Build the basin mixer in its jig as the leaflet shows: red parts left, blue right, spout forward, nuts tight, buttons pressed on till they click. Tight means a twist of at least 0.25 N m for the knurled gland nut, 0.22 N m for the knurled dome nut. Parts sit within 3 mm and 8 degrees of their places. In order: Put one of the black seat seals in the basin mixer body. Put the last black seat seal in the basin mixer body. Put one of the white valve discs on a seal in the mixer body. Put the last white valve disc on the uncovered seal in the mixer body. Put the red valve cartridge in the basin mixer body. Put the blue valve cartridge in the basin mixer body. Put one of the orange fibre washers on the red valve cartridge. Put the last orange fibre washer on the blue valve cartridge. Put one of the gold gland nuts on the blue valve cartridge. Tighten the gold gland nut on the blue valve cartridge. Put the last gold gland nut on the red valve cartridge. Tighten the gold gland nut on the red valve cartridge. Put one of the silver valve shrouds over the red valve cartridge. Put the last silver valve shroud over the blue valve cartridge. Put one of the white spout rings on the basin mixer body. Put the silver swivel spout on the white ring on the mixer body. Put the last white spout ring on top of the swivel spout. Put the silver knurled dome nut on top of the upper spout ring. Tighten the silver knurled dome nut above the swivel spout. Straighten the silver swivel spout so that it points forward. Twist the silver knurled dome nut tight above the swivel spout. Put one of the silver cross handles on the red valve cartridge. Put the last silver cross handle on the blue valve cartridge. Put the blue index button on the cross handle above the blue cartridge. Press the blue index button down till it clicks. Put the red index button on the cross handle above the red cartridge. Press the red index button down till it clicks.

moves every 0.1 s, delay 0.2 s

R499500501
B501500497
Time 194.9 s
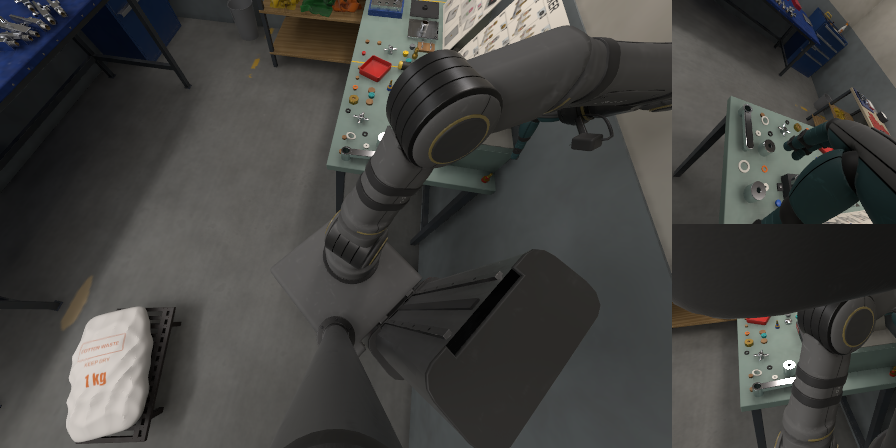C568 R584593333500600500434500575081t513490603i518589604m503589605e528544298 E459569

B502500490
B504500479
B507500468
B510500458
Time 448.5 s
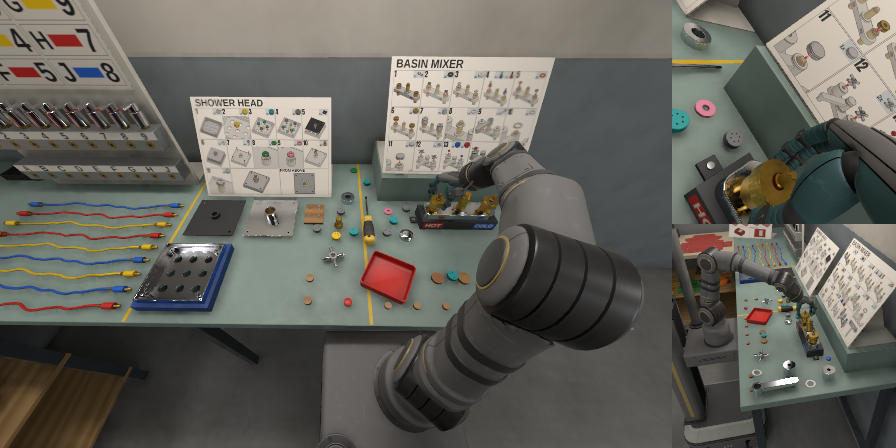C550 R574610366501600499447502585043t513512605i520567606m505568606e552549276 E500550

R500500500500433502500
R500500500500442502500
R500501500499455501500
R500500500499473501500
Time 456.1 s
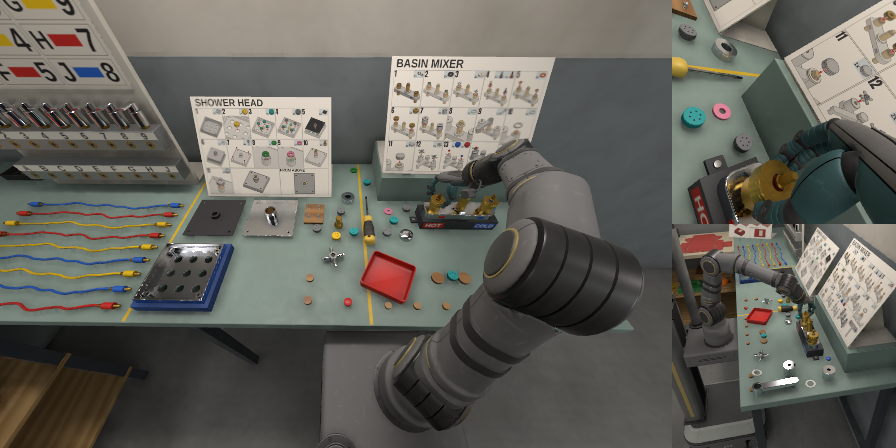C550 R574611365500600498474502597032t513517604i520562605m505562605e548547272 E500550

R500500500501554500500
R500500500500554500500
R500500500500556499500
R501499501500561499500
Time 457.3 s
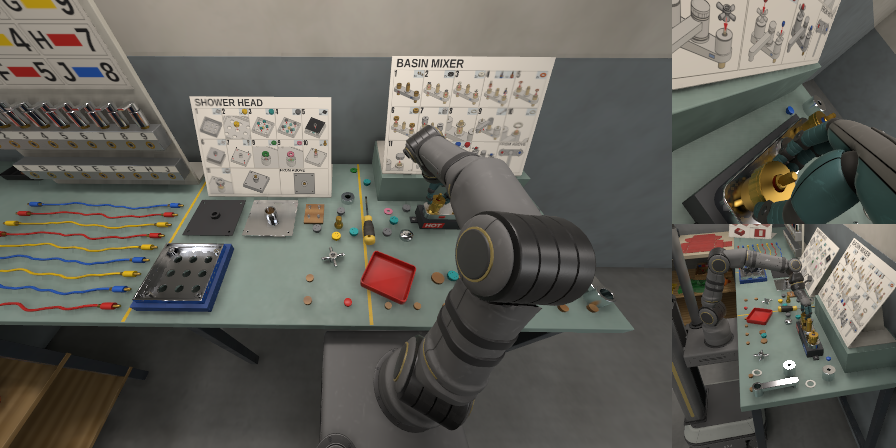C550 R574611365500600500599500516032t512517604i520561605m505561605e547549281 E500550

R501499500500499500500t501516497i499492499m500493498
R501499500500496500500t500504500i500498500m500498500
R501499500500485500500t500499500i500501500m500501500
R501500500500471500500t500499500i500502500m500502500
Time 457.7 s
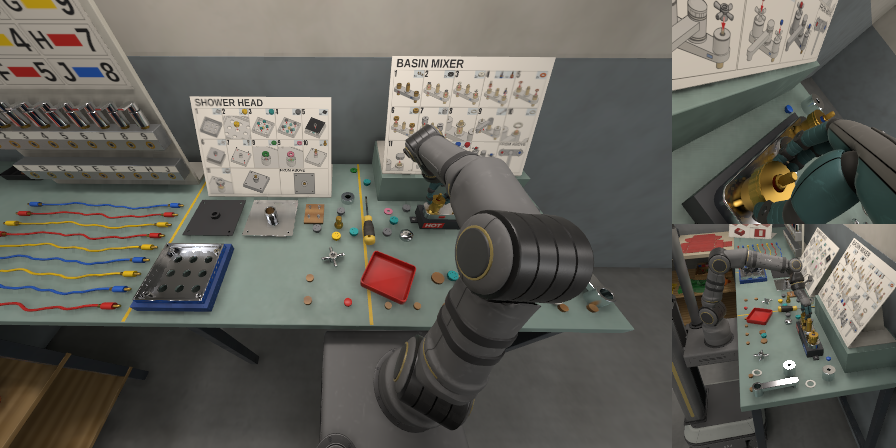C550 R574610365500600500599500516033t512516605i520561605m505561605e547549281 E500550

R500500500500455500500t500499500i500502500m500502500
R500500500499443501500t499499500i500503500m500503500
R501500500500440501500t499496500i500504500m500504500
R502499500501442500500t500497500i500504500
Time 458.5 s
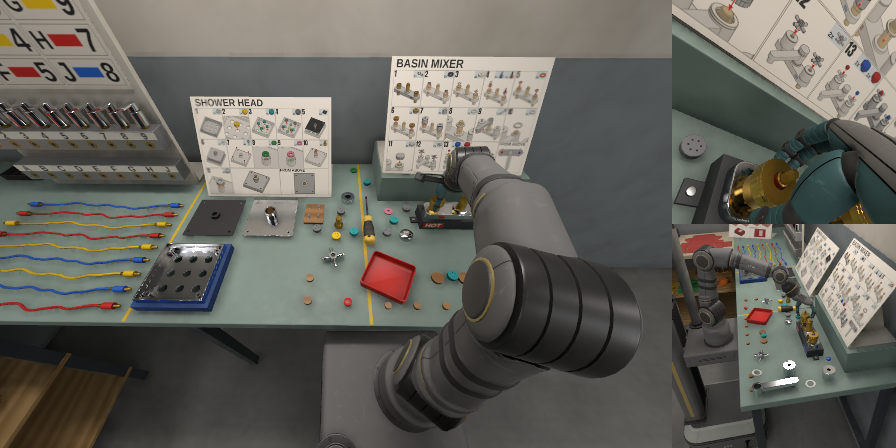C550 R574611365500600498532502595044t512511605i520568605m505567605e543546268 E500550

R501499502501437501500
R500499503501433501500
R500499502501431502500e543517536
R500500502501430502500
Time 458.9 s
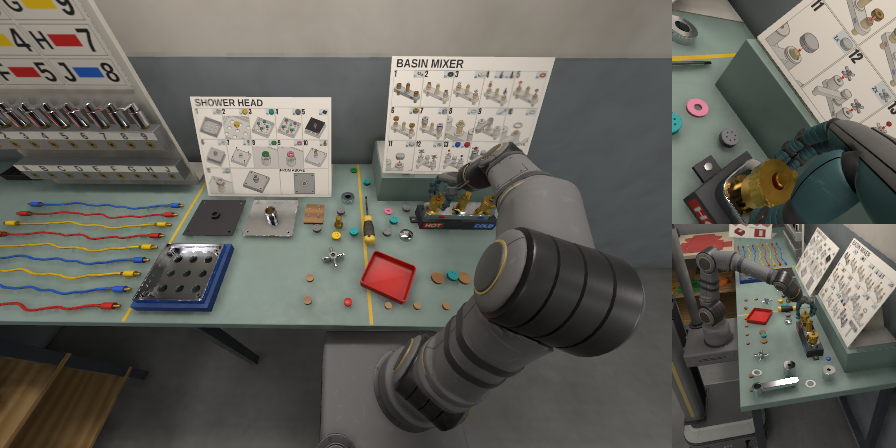C550 R574610365501600498465502594043t512511605i520568605m505567605e550548274 E500550

R501500501501431502500
R501500500501437502500
R500500500500447501500
R500500500500465501500
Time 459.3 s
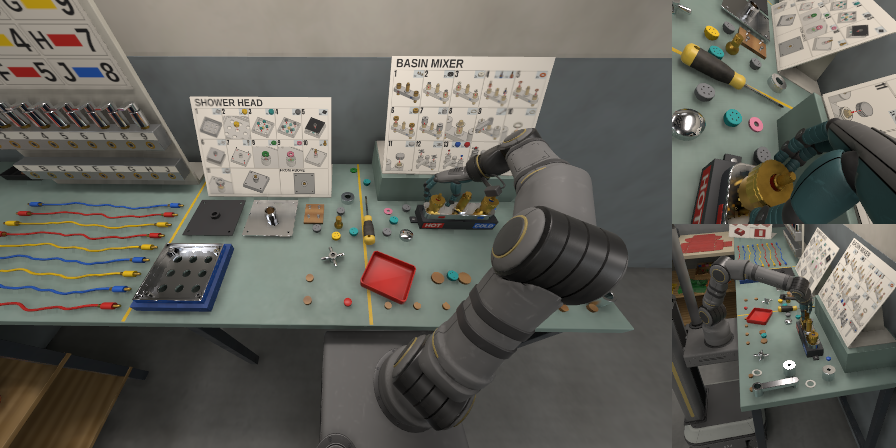C550 R574610366501600500409500541043t512511605i520568605m505567605e564556288 E500550

R500500500499481500500
hold
hold
R500500500500500500500
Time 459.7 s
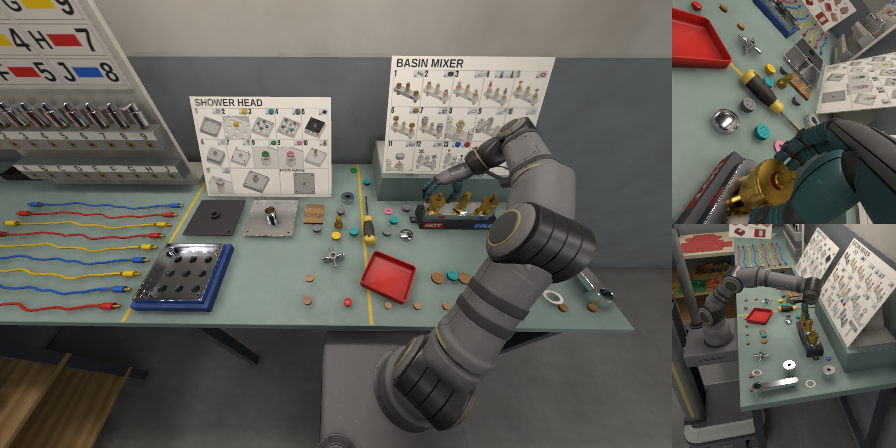C550 R574610365500600500401500511043t512511605i520568605m505567605e568562295 E500550

hold
R500500500
Rt500505500i500496500m501496500
R500500500500502500500i500495500m501495500
Rt500505500i500495500m500495500
R500500500500503500500t500505500i500495500m500495500
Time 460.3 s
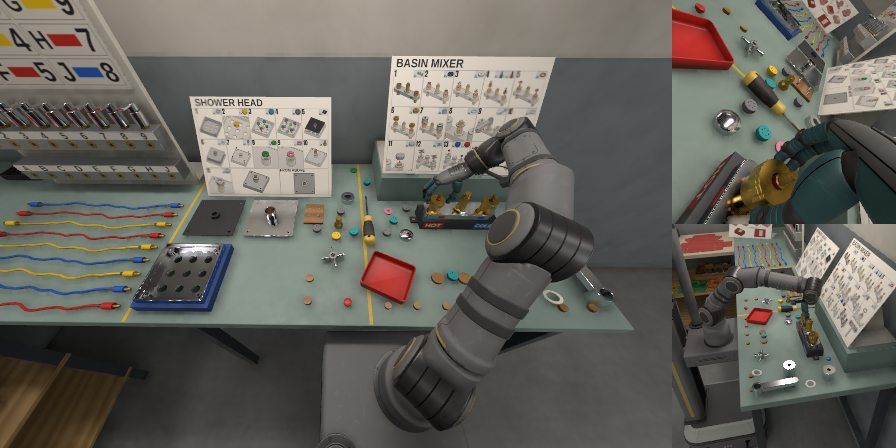C550 R574610365500600500401500511037t512515605i520565605m506564605e568562294 E500550

R500500500500508500500t500502500i500499500m500499500
R500500500500519500500t501510498i499495499m500495498
R501500500500533500500t502519495i499491498m500491497
R501499500500549500500t503524493i499489497m499489496
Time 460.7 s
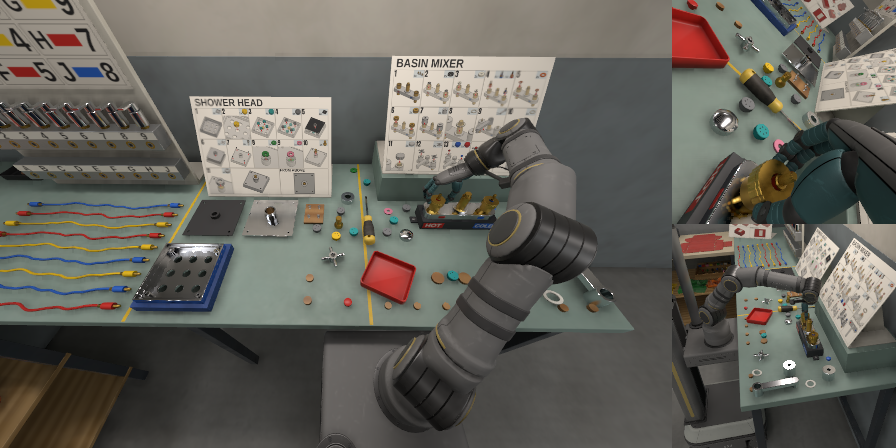C550 R574611365500600500403500524033t512517605i520563605m506562605e567560292 E500550

R500499500500560500500
R500499500500566500500t503523493i498488498m499489497
R500499500500568500500i498488498
R500499500501569500500t504524493
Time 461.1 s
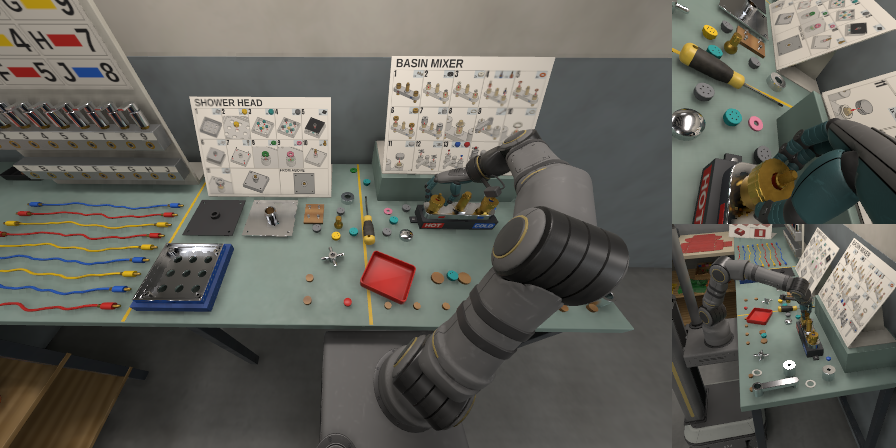C550 R574611366500600499432501573031t511518604i520562605m505561605e558551281 E500550

R500499500501567500500
R500499500501562500500
R500499500500557500500
R499500500500554499500
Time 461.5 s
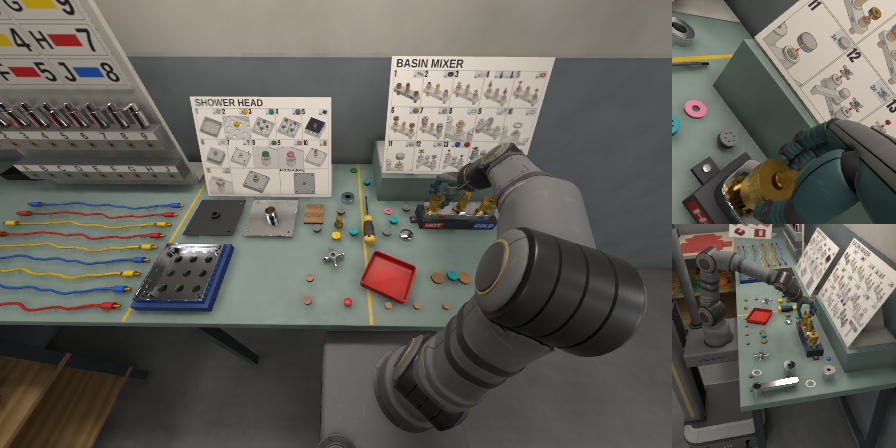C550 R574611365499600499502501600031t512518604i520562605m505561605e546547270 E500550

R499500501500554499500
R499500501500555499500
R500499501500560499500
R500499502500562498500
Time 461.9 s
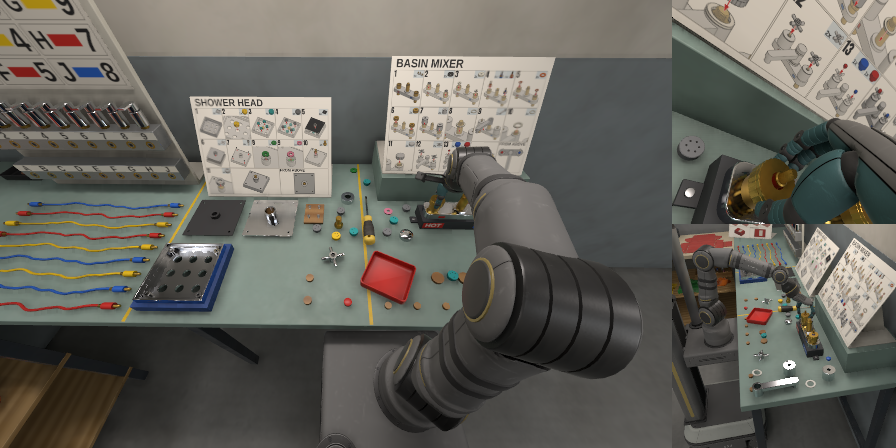C550 R574611365498600499560502580031t512518604i520562605m504561605e543546268 E500550

R500499502500558498500
R501499502500547498500
R501499501500529498500
R501499501
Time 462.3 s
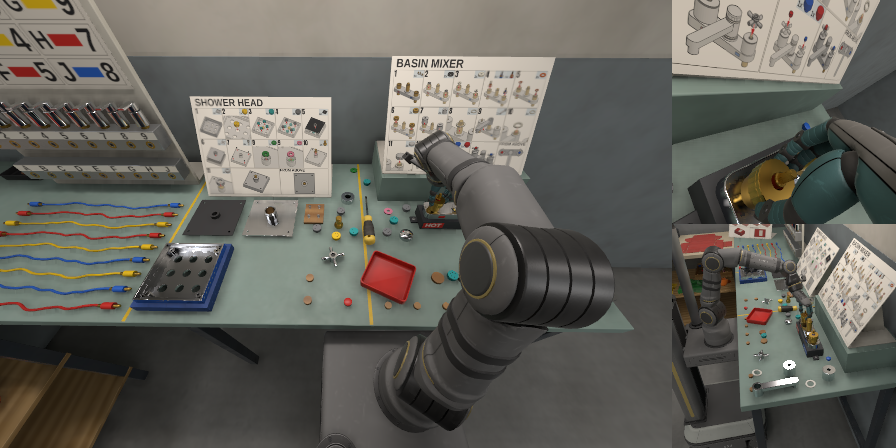C550 R574611365499600500596501527031t512518604i520562605m504561605e547548278 E500550

hold
hold
hold
R501499501499499500500t503516496i499492498m501493498
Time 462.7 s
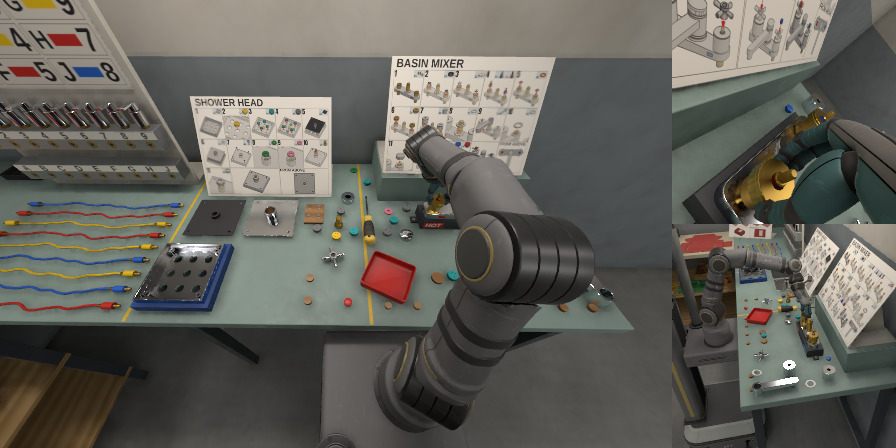C550 R574611365500600501599500515031t512518604i520562605m504561605e547549281 E500550

R501499501499496500500t501504500i500498500m500498500
R501499501500485500500t500499500i500501500m500501500
R501499501500472500500t500499500i500502500m499502500
R501500501500455500500t500499500i500502500m500502500
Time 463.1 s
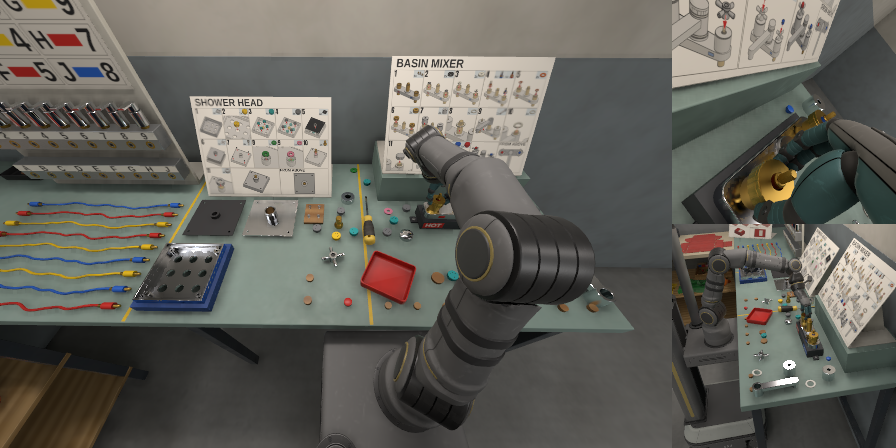C550 R574611365500600500597500524035t512515605i520563606m504562605e547549280 E500550

R501500500499443501500t500499500i500503500m500502500
R501500500500440500500t500495500i500505500m500505500
R502499500501442500500i500503500m501505500
R502499501502445500500t501497500i500501500m501503500
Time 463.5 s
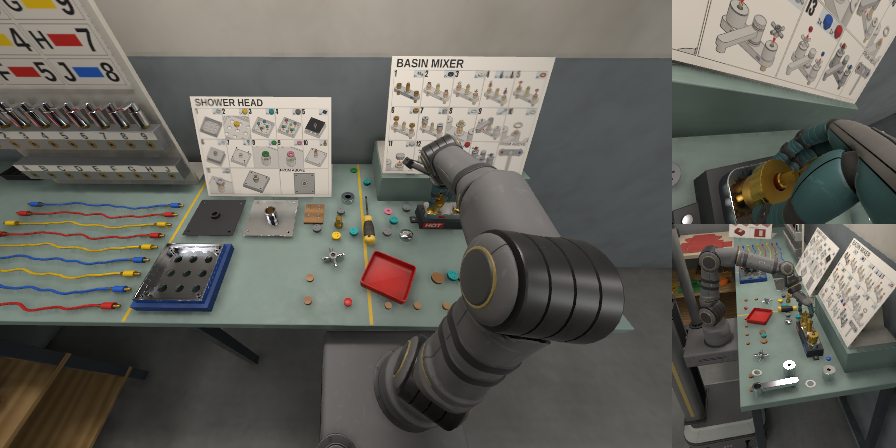C550 R573611365499600498565502576042t512512605i520567606m504566605e543547270 E500550

R502498501501447500500t501500500
R502498502501447500500
R501498502501443500500
R501500502501437501500
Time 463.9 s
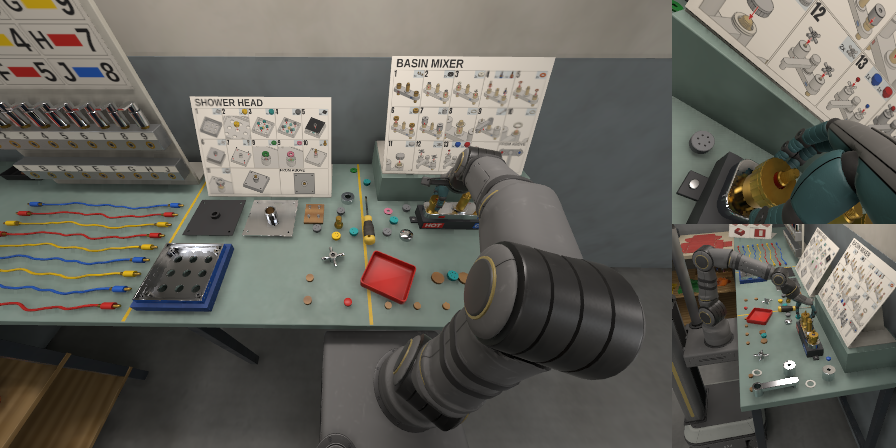C550 R574611365501600498510502600044t513511605i520568606m505568605e544546268 E500550

R500499502501432502500
R500499502501430502500e544517537
R499499502501430502500
R500500501500431502500
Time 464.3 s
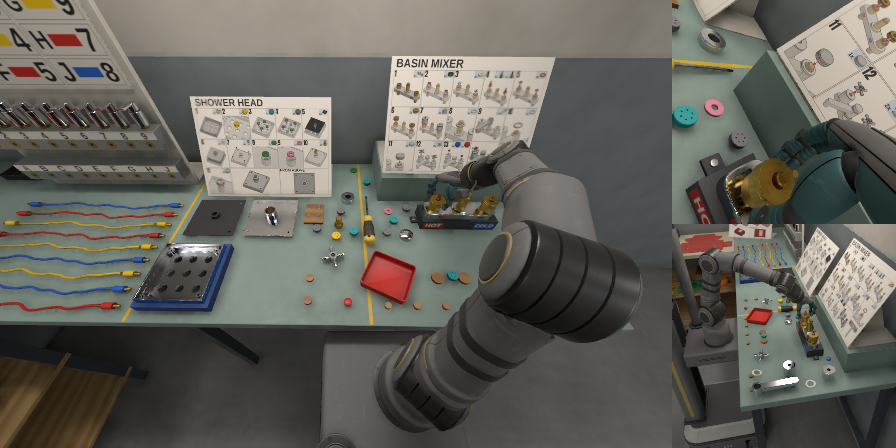C550 R574611365501600499447501585044t513511605i520568606m505568605e554549278 E500550

R500500500500438502500
R500501499499447501500
R500500499500464501500
hold
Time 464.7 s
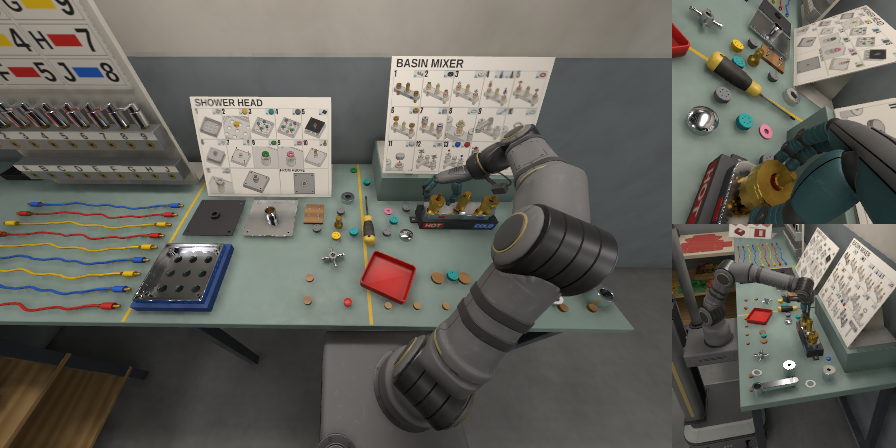C550 R574610366500600500404500527044t513511605i520568606m505568605e567559291 E500550

hold
R500500500
hold
hold
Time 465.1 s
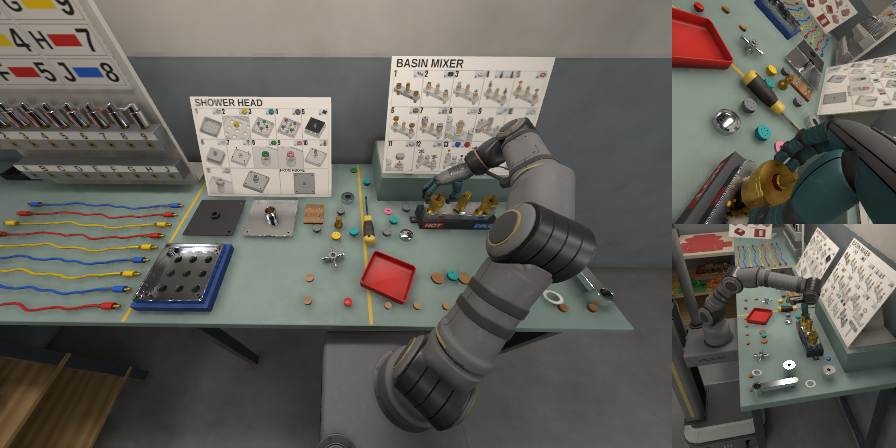C550 R574610365500600500401500511044t513511605i520568606m505568605e569562294 E500550

R500500500499501500500t500505500i500495500m500495500
R500500500499502500500
R500500500500502500500t500505500i500495500m500495500
R500500500500505500500t500505500i500499500m500495500
R500500500500515500500t500503499i500498499m500498499
R501500500500529500500t501510498i499494499m500495498
